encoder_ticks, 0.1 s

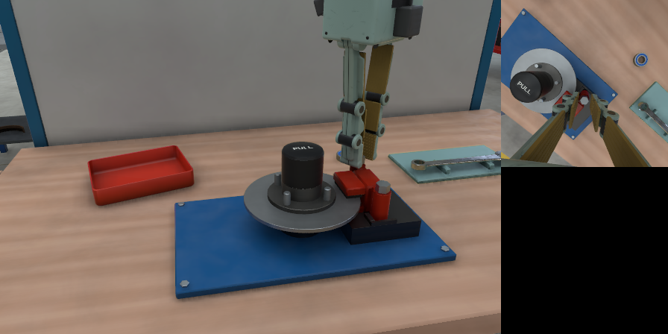R joints 40 46 88 0 47 106, 695 -560 114, 0 0 -100, 56 -83 0, 28. Torso joints 145. Camera 144 -305 372, 89 -14 -44, -16 -99 -3
2505,2570,3044,2049,2581,3251,28,145

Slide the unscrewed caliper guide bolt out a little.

2505,2570,3044,2050,2580,3483,28,145
